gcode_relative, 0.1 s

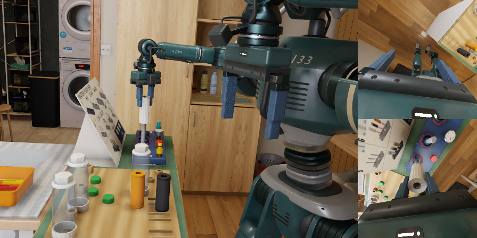R 245 -579 224, 0 0 -100, -95 -32 0, 39. L 362 207 374, 0 0 -100, 0 -100 0, 110. Base. Camera 713 658 515, -43 -87 -25, -90 43 7

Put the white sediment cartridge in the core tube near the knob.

T1 G91 G1 X0.0 Y0.8 Z-12.5 A0.0 B0.0 C0.0 S33.9
